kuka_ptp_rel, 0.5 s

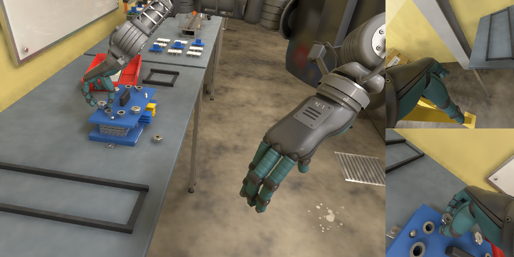R joints 96 59 -105 101 54 -79 91, 596 -361 90, -1 1 -100, 74 -68 -1, 38, tips 20 18 124, 23 71 125, 6 72 125, -10 40 64. L joints 59 56 -40 126 58 -98 51, 496 235 229, 0 0 -100, -100 0 0, 96, tips 15 12 123, 21 -106 124, 4 -106 125, -12 -107 122. Torso joints 262. Base. Camera 792 433 533, -46 -69 -56, -85 53 5

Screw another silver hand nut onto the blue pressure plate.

R: PTP_REL {A1 0.38, A2 8.83, A3 0.04, A4 -2.58, A5 21.26, A6 28.14, A7 -59.79}
R: GRIP(34.3)
R: SET_thumb({thumb_x -4.2, thumb_y 2.2, thumb_z -0.2})
R: SET_index({index_x 0.0, index_y 1.0, index_z 0.7})
R: SET_ring({ring_x -0.2, ring_y -0.3, ring_z 1.1})
L: PTP_REL {A1 0.19, A2 -0.08, A3 0.05, A4 -0.08, A5 0.12, A6 -0.17, A7 -0.04}
SET_torso({t1 -1.4})
